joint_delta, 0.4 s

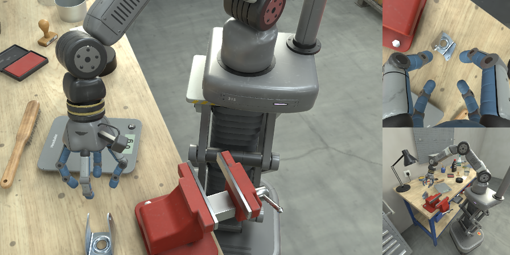R joints 38 38 85 23 43 29, 453 -262 1047, 38 5 -93, 14 -99 1, 54, tips 0 -34 123, 33 0 123, 0 33 123, -33 0 123. Torso joints 311. Camera 847 -53 1631, -68 -7 -73, -12 99 2

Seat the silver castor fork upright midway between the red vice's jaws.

R496518496505487496501t500500500i500500500m500500500r500500500
